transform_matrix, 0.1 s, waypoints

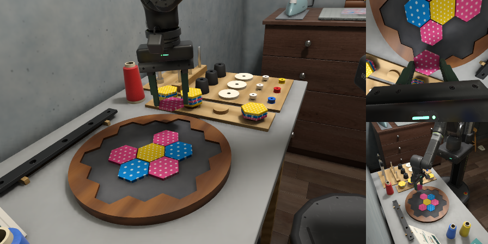R 653 88 85, -1 0 -100, 99 11 -1, 54. Camera 556 608 334, 12 -85 -51, -99 -10 -7
matrix: -0.107 0.994 -0.012 0.653 0.994 0.107 -0.001 0.088 0.000 -0.012 -1.000 0.085; gripper: 0.054

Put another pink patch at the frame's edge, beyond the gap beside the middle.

matrix: -0.066 0.998 0.000 0.704 0.998 0.066 -0.001 0.102 -0.001 0.000 -1.000 0.078; gripper: 0.050
